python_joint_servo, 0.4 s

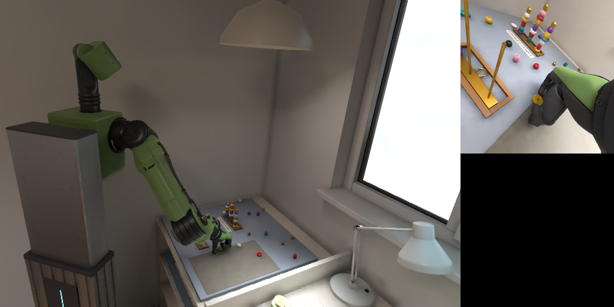R joints -36 43 100 -35 62, 291 -422 773, 3 -1 -100, 89 -45 3, 16, tips 17 25 106, 17 68 108, 6 44 74, -10 40 66. Torso joints 795. Base. Camera -734 -671 1624, 92 21 -33, 25 -97 7
arm.servo_j([-0.630, 0.749, 1.754, -0.609, 1.081])
arm.gripper.move(0.016)
arm.move_thumb(0.017, 0.025, 0.106)
arm.move_index(0.017, 0.068, 0.108)
arm.move_middle(0.006, 0.044, 0.074)
arm.move_ring(-0.010, 0.040, 0.066)
torso.move(0.795)
base.move(0.000, 0.000, 0.000)

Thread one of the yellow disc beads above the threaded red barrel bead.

arm.gripper.move(0.009)
arm.move_thumb(0.018, 0.029, 0.106)
arm.move_index(0.018, 0.061, 0.108)
